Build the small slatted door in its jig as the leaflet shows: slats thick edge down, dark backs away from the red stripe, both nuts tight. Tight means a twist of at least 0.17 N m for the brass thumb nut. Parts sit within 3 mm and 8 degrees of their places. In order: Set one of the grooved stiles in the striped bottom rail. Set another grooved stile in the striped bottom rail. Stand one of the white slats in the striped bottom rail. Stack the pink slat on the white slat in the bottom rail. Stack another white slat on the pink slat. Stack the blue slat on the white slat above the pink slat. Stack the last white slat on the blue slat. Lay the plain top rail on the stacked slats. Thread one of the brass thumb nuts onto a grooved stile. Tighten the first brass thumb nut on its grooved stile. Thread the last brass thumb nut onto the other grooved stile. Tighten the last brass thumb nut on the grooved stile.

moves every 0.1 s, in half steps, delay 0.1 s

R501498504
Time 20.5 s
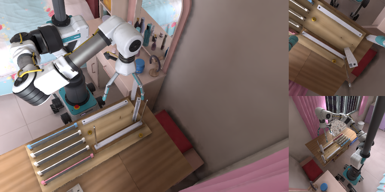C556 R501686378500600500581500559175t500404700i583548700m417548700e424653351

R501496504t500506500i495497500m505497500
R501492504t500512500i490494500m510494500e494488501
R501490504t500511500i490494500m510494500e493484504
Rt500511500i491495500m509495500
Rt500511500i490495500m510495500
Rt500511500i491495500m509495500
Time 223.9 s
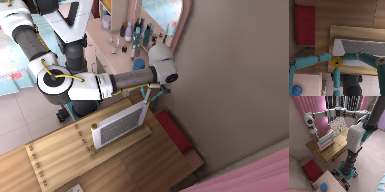C556 R532700377500600500403500476031t500478700i519511700m481510700e451632341

R500500502500350502500
R500498502500348500500
R501498504500348500500
R499498504500348500500e498500498
R499498504500348500500
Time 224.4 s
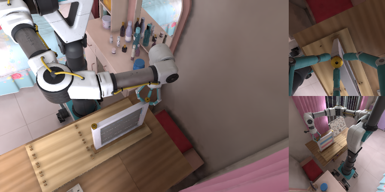C556 R532700377500600500476500403031t500478700i519511700m481510700e451629340

R501498504500348502500
R500498502500348502500
R500498502500348502500
R500498502500348500500t500504500i497498500m503499500
R501498504500348500500t500506500i495497500m505497500
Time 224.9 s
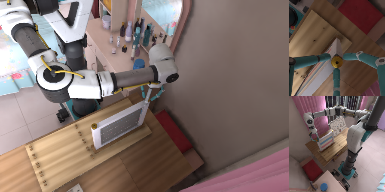C556 R532700377500600500575500434030t500478700i519511700m481510700e451628340

R501498504500356500500t500506500m505497500
R501498504500398502500t500506500i495497500m505497500
R501498504500444502500t500503499i497497499m504499499
Rt500507497i492494496m510496496
Rt500511496i487491495m515493494
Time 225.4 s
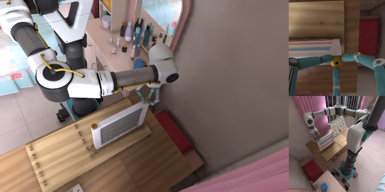C556 R532700377500600500600500505021t500484700i514509700m485508700e451626340

R500498502t500512496i487490494m516492494
Rt500511496m515492494
R500498502500524498500t500516494i481487491m521489491
R500498502500568498500t500517493i479485490m522487490
R501498504500608498500t500518494
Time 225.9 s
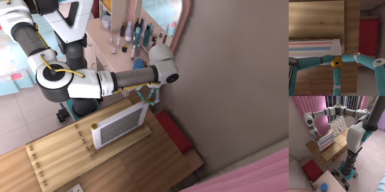C556 R532701377500600500600500499018t500485699i514508699m487509699e451626340

R501498504500632500500i478487491
R501498504500640500500m520485491
R501498504500642500500
R501498504500644500500
R501498504500644500500e500516502
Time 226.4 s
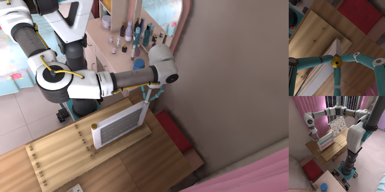C556 R532701377500600500559500419018t500485699i514508699m487509699e451627340

R501498504498644500500
R501498504498644500500
R501498504498644500500m520484491
R501498504498644498500
R500498502500642498500
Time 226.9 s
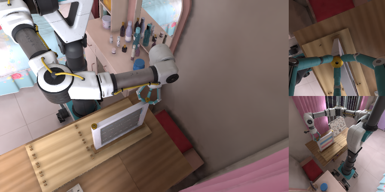C556 R532701377499600500461500408018t500485699i514508699m487508699e451630341

R500498502500642498500
R500498502500644500500
R501498504500644500500
R501498504498644500500
R499498504498644500500
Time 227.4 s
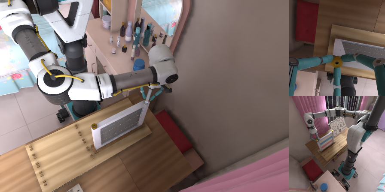C556 R532701377500600500401500486018t500485699i514508699m487508699e451632341

R501498504498644500500m519484491e501518504
R500498502500644500500
R500498502500642500500
R501498504500642500500
R501498504498644500500
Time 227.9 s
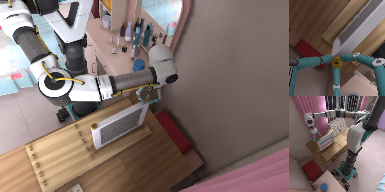C556 R532701377500600500437500577018t500485699i513508699m486508699e451635341

R501498504498644500500
R499498504498644500500
R500498502500644498500
R500498502500644498500e499522504
R500498502500644498500
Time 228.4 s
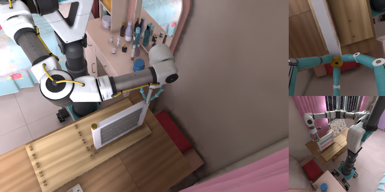C556 R532701377500600500534500594018t500485699i513508699m486508699e451638342

R501498504500618500500
R501498504500574500500
R500498502500534500500
hold
hold
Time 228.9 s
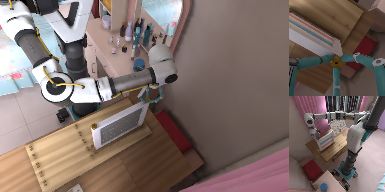C556 R532701377500600500583500556018t500485699i513508699m486507699e451641343

hold
R499498504500490500500t500514495i484489493m515488493
R499498504500472500500t500505498i495496498m505496498
R501498504498432500500t500499500i501500500m499500500
R500498502498392500500t500499500i501500500m500501500
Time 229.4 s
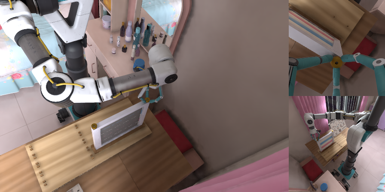C556 R532701377500600500578500563020t500484699i513509699m485507699e451641343

R500496502500364500500t500498500i502500500m500501500
R500496502500354502500t500498500i502500500m499502500
R501498504500350502500t500497500i503502500m497502500
R501496504500348500500m497502500
R501498504500348500500i502501500
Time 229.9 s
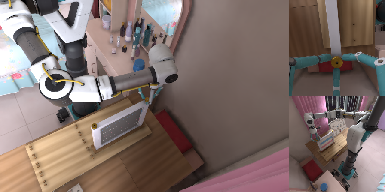C556 R532701377500600500492500600028t500480699i517511699m482510699e451637342

R501496504500348500500t500499500
R501498504500348500500e502492500
R501498504500348500500i501500500
R501498504500348500500
R500498502500348500500
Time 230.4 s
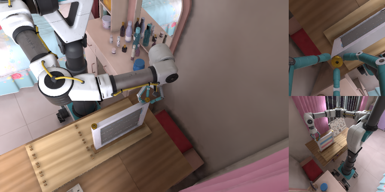C556 R532701377500600500408500539031t500478699i519511699m481510699e451634341

R500498502500348500500
R500498502500348500500
R501498504500350500500
R499498504500350500500
R501500504498348500500
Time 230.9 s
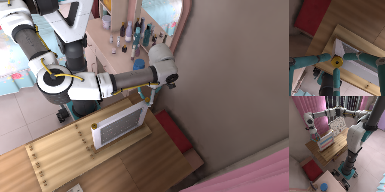C556 R532700377500600500422500437031t500478699i519511699m481510699e451631340

R500498502500348500500
R500498502500348500500
R500498502500348502500
R500498502500348502500
R501498504500348500500
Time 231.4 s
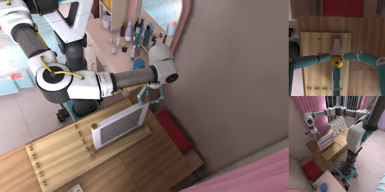C556 R532700377500600500520500402031t500478699i519511699m481510699e451628340

R501498504500348500500
R499498504500348500500t500502500i498499500m503499500
R500498502500348500500t500505500i496497500m505498500
R500498502500356500500
R500498502500398500500t500505500i496498500m504498500
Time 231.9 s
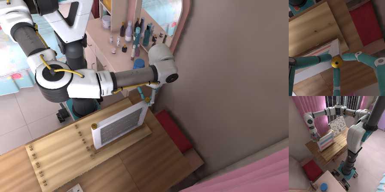C556 R532700377500600500596500472024t500482699i516509699m484509700e451626340

R501498504498444500500t500505500i496498500m501500500
Rt500502499i497498499m503499499
Rt500505498i493494497m509495497
Rt500507497i492492496m512494496
Rm510495496
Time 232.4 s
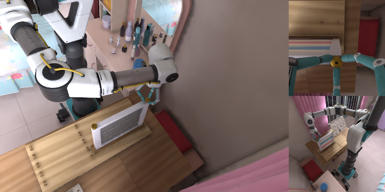C556 R532700377500600499600500506020t500484699i513509699m486508700e451626340

R500498502500518500500t500511496i488490495m514492495
R500498502500552500500t500513496i486490494m515491494
R501498504500584500500i485489494m516490494e498514500
R501498504500602500500t500513495i484490493
R501498504500610500500t500514495i483490493m514488493
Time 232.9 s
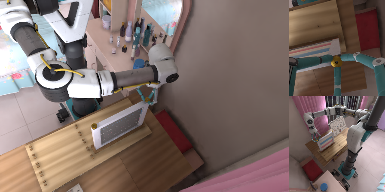C556 R532701377500600500597500476018t500484699i514507699m488509699e451626340

R501498504500612500500i482491493
R501498504500612500500i482490493m514487493
R499498504500610500500t500515495m515487493
R501498504500610498500i482489492m516486493
R501498504500612498500i481489492
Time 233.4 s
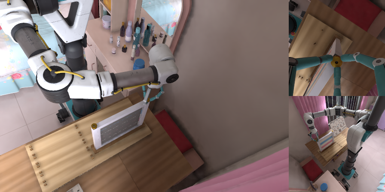C556 R532701377500600500551500414018t500484699i514507699m488508699e451628340

R501498504500612500500t500516495m516486492
R501498504500612500500i481488492m517485492
R501498504500612500500
R501498504498610500500t500517494i480487491m518485491
R501498504498610500500m518484491
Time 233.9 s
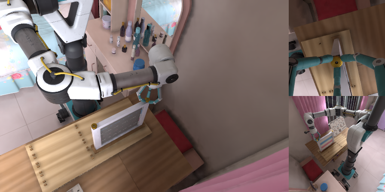C556 R532701377500600500473500404018t500484699i513508699m487508699e451629340

R501498504500610500500
R501498504500612498500
R501498504500612498500
R501498504500612500500
R501498504500612500500
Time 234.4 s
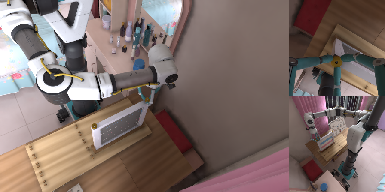C556 R532701377500600500413500452018t500484699i513508699m487508699e451630340

R503498504500612500500e503514504
R501498504498612500500
R501498504498612500500
R501498504498610500500m517483491
R501498504500610500500
